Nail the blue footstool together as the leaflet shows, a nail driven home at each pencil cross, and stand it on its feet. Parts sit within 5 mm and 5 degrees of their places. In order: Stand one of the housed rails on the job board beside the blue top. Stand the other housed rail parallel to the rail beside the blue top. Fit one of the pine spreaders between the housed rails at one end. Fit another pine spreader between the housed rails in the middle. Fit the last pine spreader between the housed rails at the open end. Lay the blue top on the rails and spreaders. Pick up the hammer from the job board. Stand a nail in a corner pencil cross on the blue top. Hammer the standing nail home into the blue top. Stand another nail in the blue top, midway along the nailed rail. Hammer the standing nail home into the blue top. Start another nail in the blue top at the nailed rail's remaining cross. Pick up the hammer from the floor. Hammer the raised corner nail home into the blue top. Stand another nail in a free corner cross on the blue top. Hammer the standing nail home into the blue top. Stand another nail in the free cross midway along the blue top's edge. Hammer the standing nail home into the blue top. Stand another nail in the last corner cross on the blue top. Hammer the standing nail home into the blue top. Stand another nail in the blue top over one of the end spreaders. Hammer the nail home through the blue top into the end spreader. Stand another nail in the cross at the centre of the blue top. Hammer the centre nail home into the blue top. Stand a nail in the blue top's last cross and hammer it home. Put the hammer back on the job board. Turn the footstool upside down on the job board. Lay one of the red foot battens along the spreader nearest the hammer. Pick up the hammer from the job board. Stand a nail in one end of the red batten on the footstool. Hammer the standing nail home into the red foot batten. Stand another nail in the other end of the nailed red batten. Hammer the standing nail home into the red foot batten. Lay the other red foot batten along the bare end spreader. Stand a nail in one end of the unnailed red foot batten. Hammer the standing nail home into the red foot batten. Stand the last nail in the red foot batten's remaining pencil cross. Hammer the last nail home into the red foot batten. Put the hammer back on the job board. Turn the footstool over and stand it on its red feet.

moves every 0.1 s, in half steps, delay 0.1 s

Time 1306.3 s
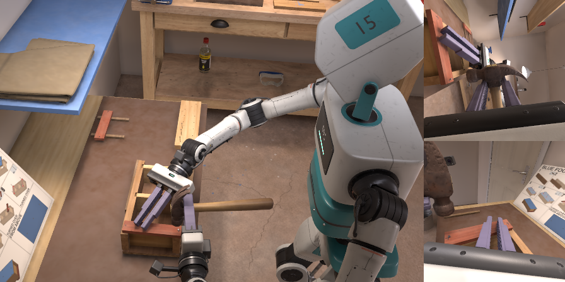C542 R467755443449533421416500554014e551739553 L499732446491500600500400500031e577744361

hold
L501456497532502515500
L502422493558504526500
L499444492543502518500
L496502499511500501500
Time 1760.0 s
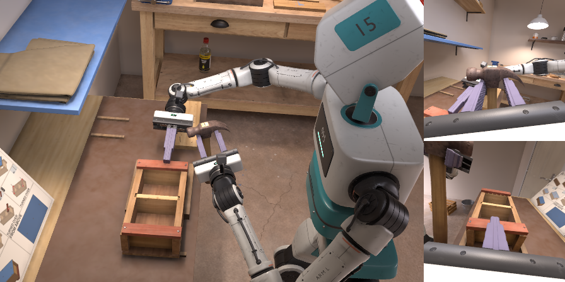C542 R481757509491529405400498509000e558720585 L510725513477496597594472521041e559753385

L496500501500500500460
L496502501500500500460
hold
L494504500499500498490
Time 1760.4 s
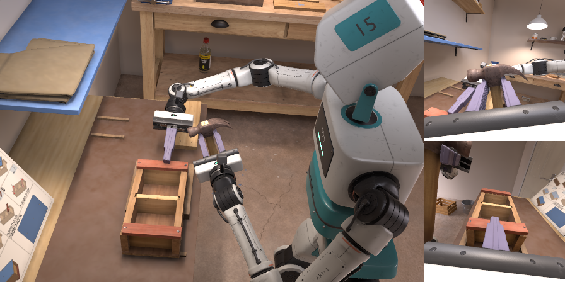C542 R481757509491529405400498509000e558720585 L510725513477496597594473521031e559753385

L494500500500500500490
L490504501503500478490
L484510503513500435500
L478518503521502401500
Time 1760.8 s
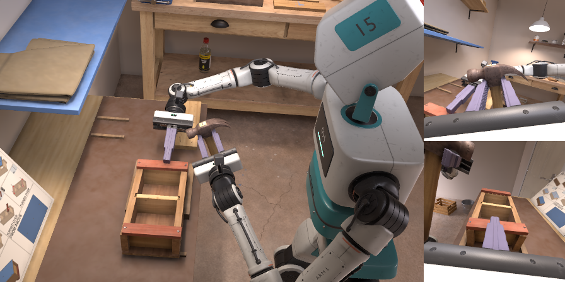C542 R481757509491529405400498509000e558720585 L508726513476497597585452519031e560754386

L473522502524502390500
L467526502524502390500
L459534503524502390500
L461534502520502410500
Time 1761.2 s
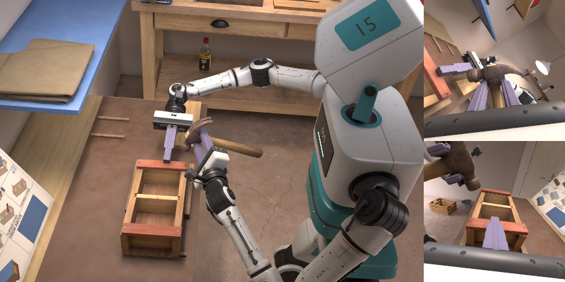C542 R481757509491529405400498509000e558720585 L502732513477499597520402504031e561757391

L475518502508500453500
hold
L496500501500500500500
hold
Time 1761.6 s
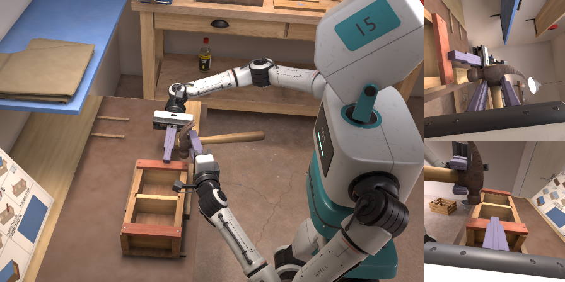C542 R481757509491529405400498509000e558720585 L500734513477500597499400500031e561757393

hold
L502468499517500522500e528530529
L506440498534500542500e557556566
L503456497527500531500e543542558
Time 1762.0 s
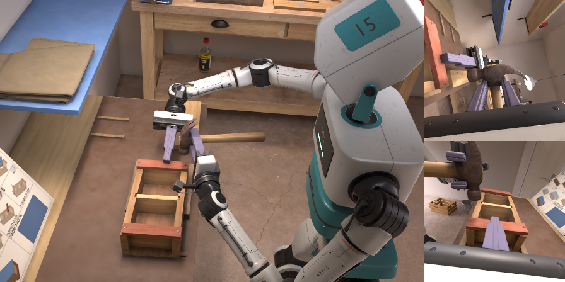C542 R481757509491528405400498509000e558720585 L501728513479485597515402488031e567763399

L496500499508500506500
L486630515480500462500
L481742527461500430500
L492580507489500478500
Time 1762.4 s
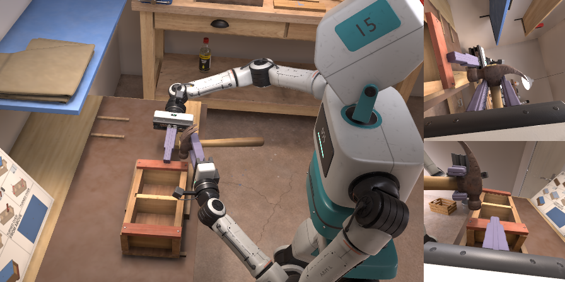C542 R481757509491529405400498509000e558720585 L499746515477495597496400494032e569765401

L507376483518500543468
L502342480526498548500
L502424493510500520500e490492501
L490622514480500464500e501494477
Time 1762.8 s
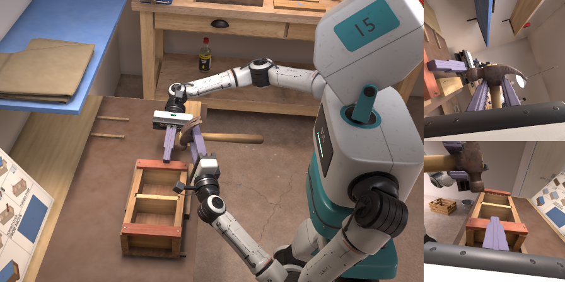C542 R481757509491529405400498509000e558720585 L501727513479481596519403485031e569765402

L479738526461500430500e498494475
L492578507489500478500e504502492
L509376482517500541500e500502506
L506342479526500548500e499504515
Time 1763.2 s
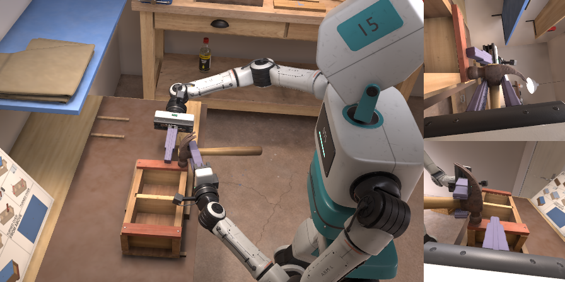C542 R480757509491528404400498509000e558720585 L500738514478487597509401489031e570766401

L501422491510500520500
L490618514483500466500
L481736527464500432500
L492576507490500480500
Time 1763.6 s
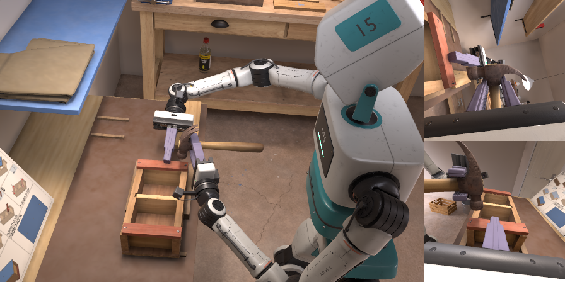C542 R481757509491529405400498509000e558720585 L499746515477494597497400493031e569765401

L507376481517498541500
L504336480528500548500
L504422492511500522500e489494504
L488620514479500467500e498494475
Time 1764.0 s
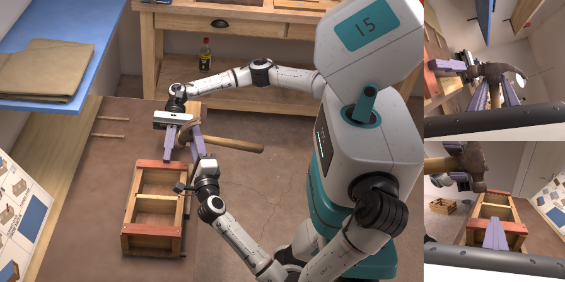C542 R481757509491529405400498509000e558720585 L501727513479481596519403485030e569765402

L479738526461500430500e497494476
L492576507489500478500e504500492
L506370479520500544500e503504510
L502336479530500547500
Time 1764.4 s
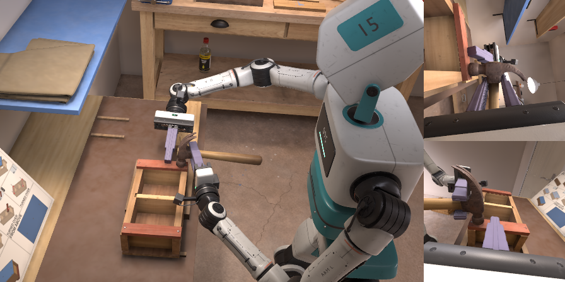C542 R480757509491528405400498509000e558720585 L500737514478487597509401489031e570765401

L502424493512500519500
L490618514481500468500
L481736525462500432500
L491576505489500478500
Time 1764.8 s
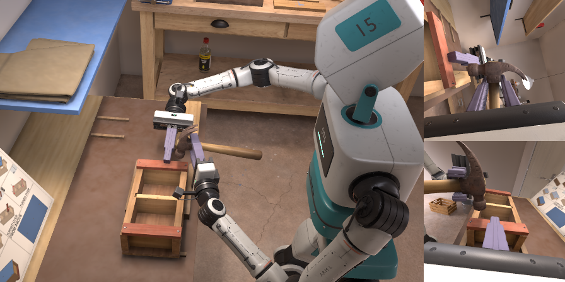C542 R481757509491529405400498509000e558720585 L500747516478496597496400495031e569765400

L502372480519498540500e499498503
L501362483513500529500e472480479
L501462496482500489500e446454448
L496534499475498474500e462462453
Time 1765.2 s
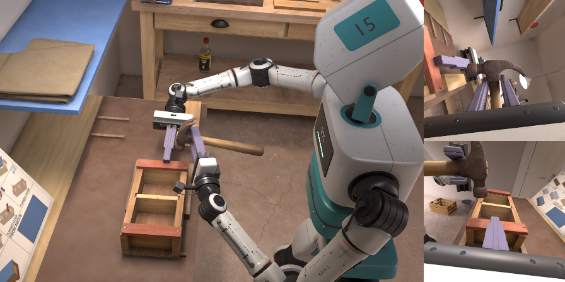C542 R481757509491529405400498508000e558720585 L501732513478495597506400496029e563760395

L491514499492498488500
hold
hold
L496500501
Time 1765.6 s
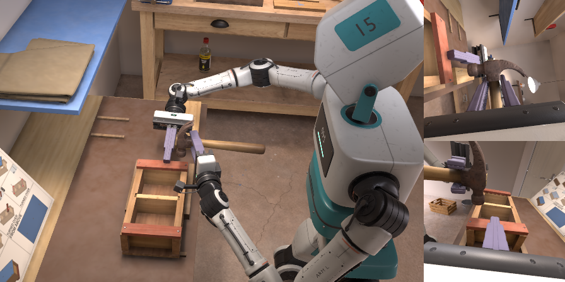C542 R481757509491529405400498509000e558720585 L500734513477499597501400500029e562758393

hold
L504494501497500516500
L523478499485500559500
L534468500478500595500
L529470499476500608500
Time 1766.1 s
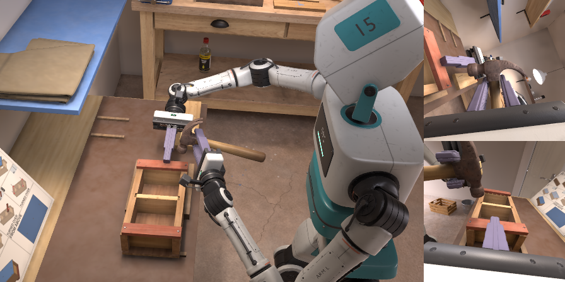C542 R481757509491529405400498509000e558720585 L505730513477499597540409509029e562757390

L523478499474498609500e487480473
L516480499474498609500
L513486500478500591500
L504494501490500547500
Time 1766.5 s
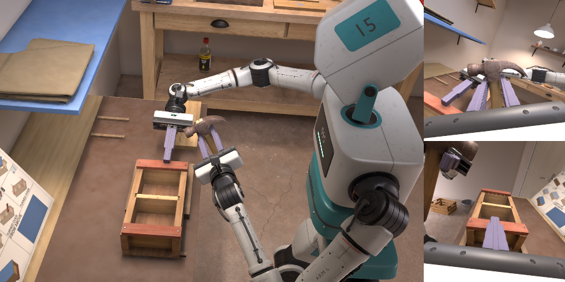C542 R481757509491529405400498508000e558720585 L510725513477499597592467522029e558752385

L498500501498500513511
hold
hold
hold
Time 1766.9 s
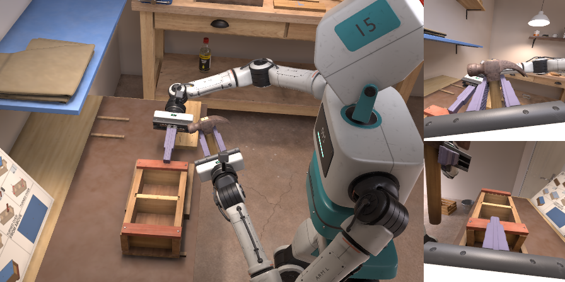C542 R481757509491529405400498508000e558720585 L511725513477499597594473522029e558752384

hold
hold
L496500501500500500460
hold
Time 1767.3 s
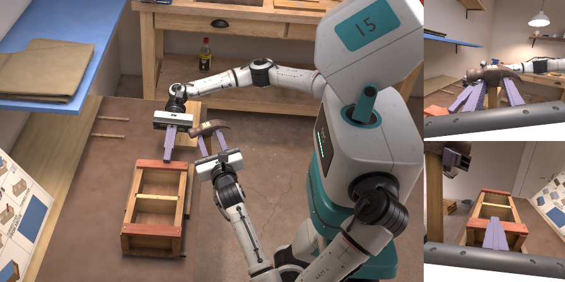C542 R481757509491529405400498509000e558720585 L511725513477499597594473522041e558752384

hold
hold
hold
hold
L492504502505500482500
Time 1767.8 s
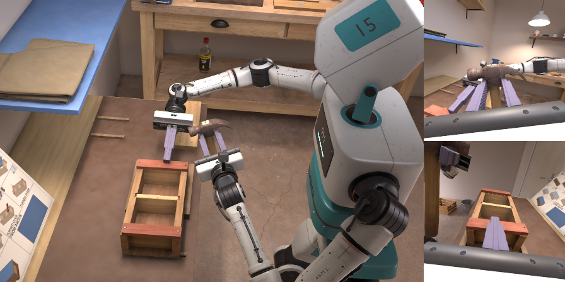C542 R481757509491529405400498509000e558720585 L511725513477499597594473522032e558752384

L484510503514500439500
L478516503522500405500
L473520502526500391500
L467526502526500391500
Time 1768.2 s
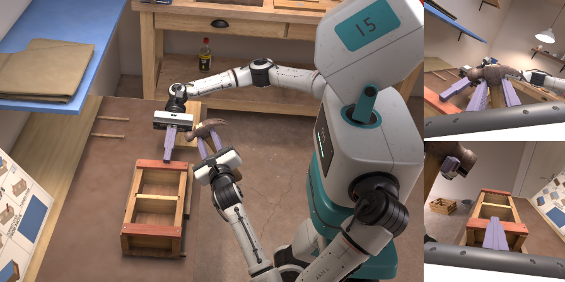C542 R481757509491529405400498509000e558720585 L508728513476500597568428516032e561756389

L459532503526502391500
L459532503523502407500
L475520502511500450500
L490506501
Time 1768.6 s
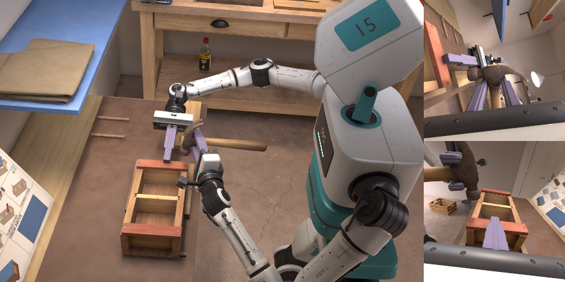C542 R481757509491528405400498509000e558720585 L501734513477500597501400500032e562759394

L496500501500498500500
hold
L496502501
R505544503 L498500492
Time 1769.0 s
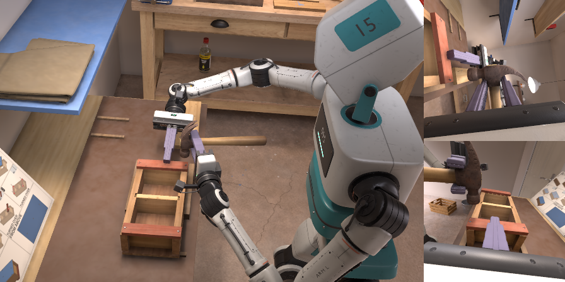C542 R481757509491529405400498509000e558720585 L501734513476500597500400500032e562759393

R503528503 L504496472500502500500
R502508506513500496510 L508490447500504500500
R502488508510500497509 L513486422500506500500
R501470516506500498524 L520482410502506499500
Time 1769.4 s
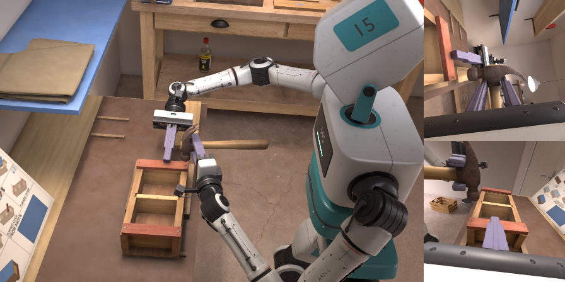C542 R481757510492533406400500508000e559718587 L502733505478500598500400500032e565758385

R501460531 L522480403502506499500
R504470532 L524480402500506500500
R502486518 L521482401500506500500
L522482403500506500500e542478441
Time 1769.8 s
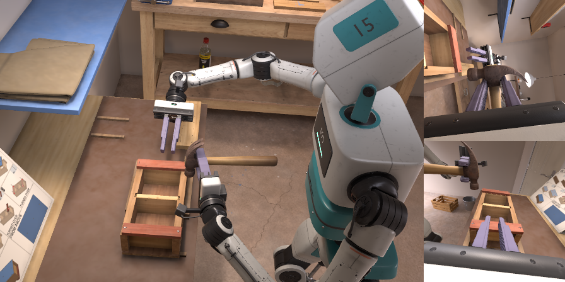C542 R481750515492534406400500509024e560715589 L506729484482500598500400500032e574755371

L522482403500506500500e541476445
L520482412500506500500e539478456
L515486428e530484468
L510490451503504501500e521490479
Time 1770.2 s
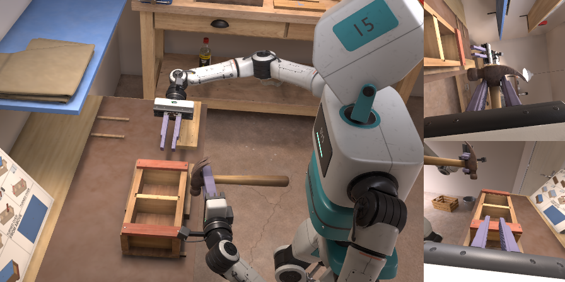C542 R481750515492534406400500509024e560715589 L511725464486501599500400501032e582750361

L505494477e510496491
R501500502 Le502498499
L500498500
hold
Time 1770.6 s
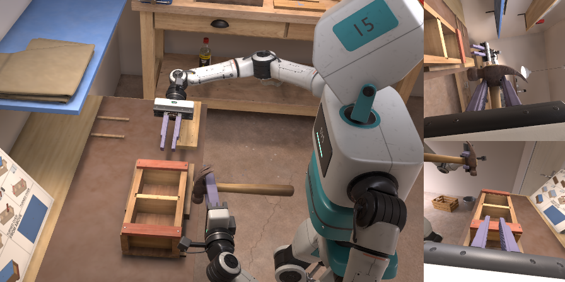C542 R481750515492534406400500509024e560714589 L512725459488500599500400500032e583749360

hold
hold
L504496499
hold
hold
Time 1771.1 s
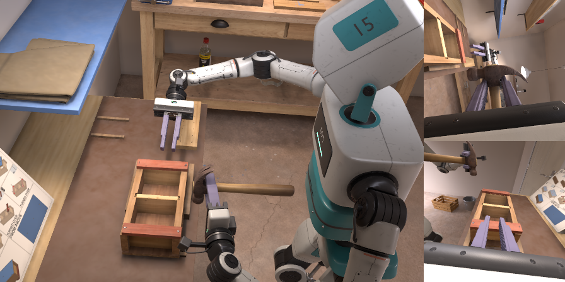C542 R481750516492534406400500509024e560715589 L512724459488500599500400500032e584749360

hold
B502500500
B510500500
B522500500
B536500500
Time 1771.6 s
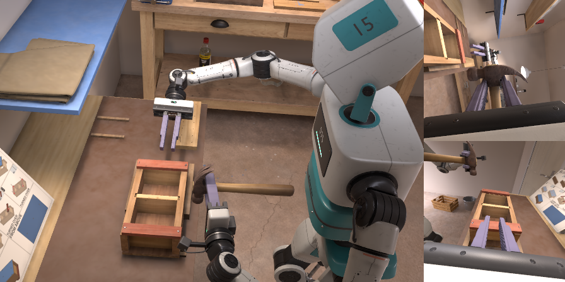C542 R479750516492534406400500509024e556715589 L510724459488500599500400500032e579749360

L496502499 B547500501
B555500501
B560500501
B562500500
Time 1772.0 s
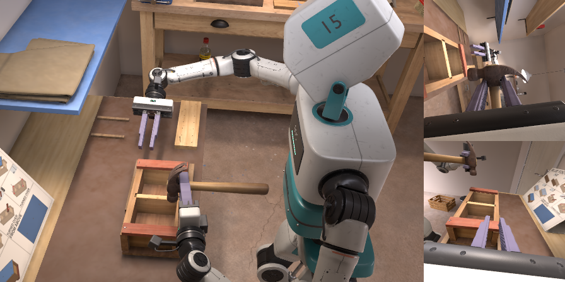C542 R457750516492534406400500508024e533715590 L488725460487500599500400500032e557749361

B561500500
B558500501
B552500501
B542500500
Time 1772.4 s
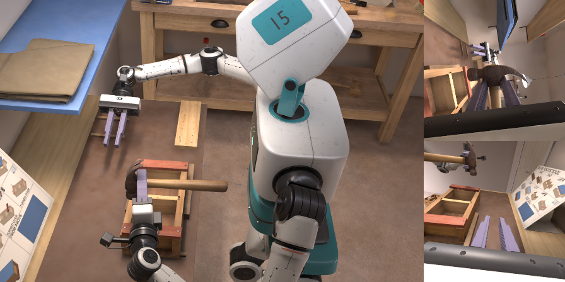C542 R431751517492534406400500508024e507715591 L462725461487500599500400500032e531749362

B531500500
B518500500
hold
hold
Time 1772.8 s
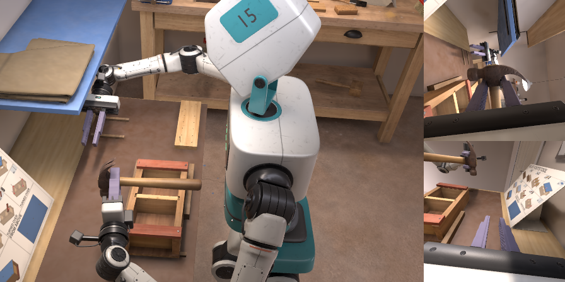C542 R419751518493534406400500508024e498715592 L450725461488500599500400500032e522749362

R523502512500504500500 B500500500
R543510524500508500500
R562514537500512500500
R579512544500514500500
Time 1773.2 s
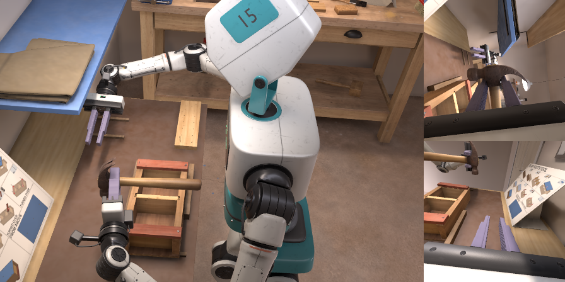C542 R425752521489534407401500512024e508714600 L450725461487500599500400500032e522749362

R587510548500516500500
R587512550500516500500
R587512550498516501500
R589510549498514501500
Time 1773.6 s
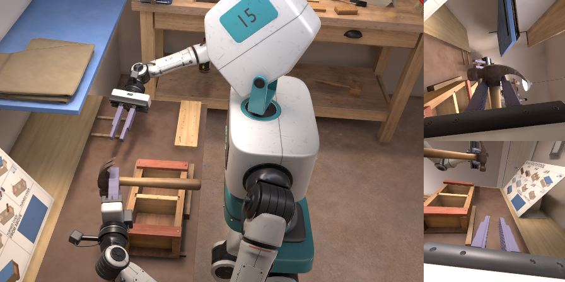C542 R444755532476535409403500525024e533709611 L450725461487500599500400500032e522749362

R589510549500514500500
R589510549499516498500
R589512549499516498500
R587512550500514500500
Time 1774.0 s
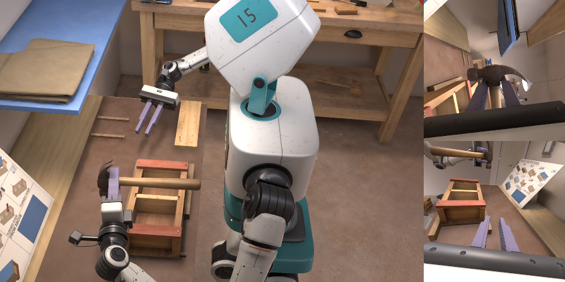C542 R463757543465535413407500537024e554696614 L450725461487500599500400500032e522749362

R587512550498514501500e578448488
R587516548498514501500
R580528546500514500500
R572540540500512500500
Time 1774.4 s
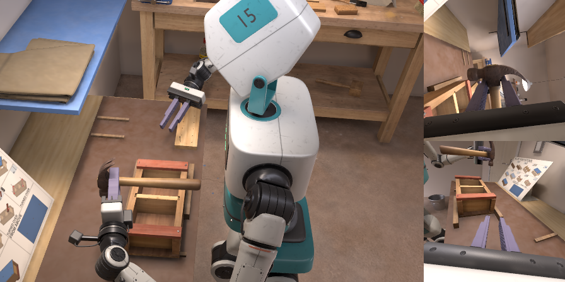C542 R482760554455534418412499548024e569686611 L450725461487500599500400500032e522749362

R556542532500510500500
R541538523500506500500
R523524512
R506508505499500498500
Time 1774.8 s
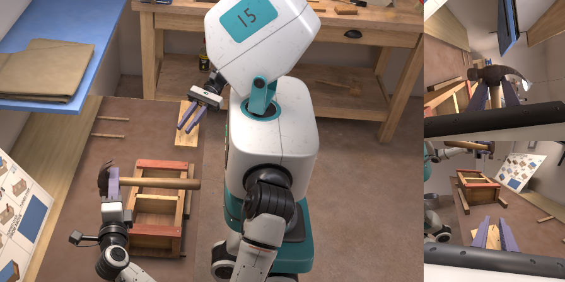C542 R493769560449534421416499554024e571685610 L450725461487500599500400500032e522749362

R500500500
hold
hold
Re516510497
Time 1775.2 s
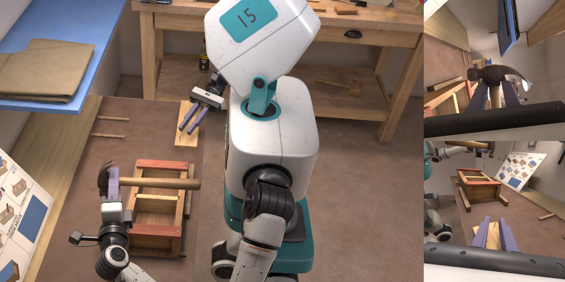C542 R493769560449534421416500554024e571685610 L450725461487500599500400500032e522749362

Re532522494
Re531528492
Re533526492
Re532532490
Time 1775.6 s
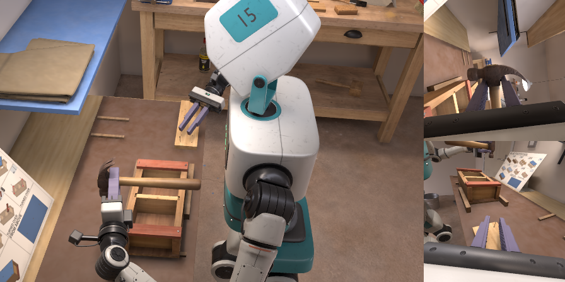C542 R493769560449534421416500554024e578691608 L450725461487500599500400500032e522750362

Re534530489
Re534538487
Re534536483
Re532542481
